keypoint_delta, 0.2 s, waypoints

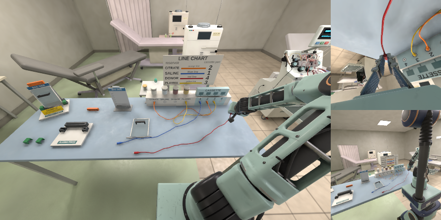R 479 579 546, 30 77 56, -88 0 47, 11. Base. Camera 675, 0 71 70, 100 0 0

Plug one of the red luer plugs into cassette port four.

R510507533469500518487501502 B500500500
